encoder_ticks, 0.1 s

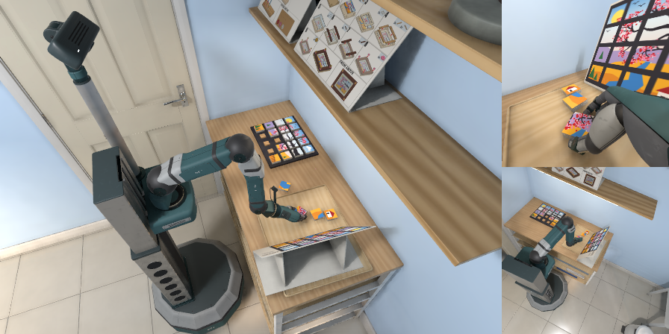R joints 19 58 121 -54 58, 585 -144 19, 62 33 -71, 47 -88 0, 30, tips 15 15 125, 15 78 126, 6 44 74. Torso joints 677. Base. Camera 178 -784 1227, 19 62 -76, 93 -35 -6
2267,2704,3423,1435,2713,30,15,15,125,15,78,126,6,44,74,677,0,0,2048

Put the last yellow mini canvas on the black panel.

2266,2703,3423,1435,2713,15,16,19,124,16,73,125,7,44,71,677,0,0,2048
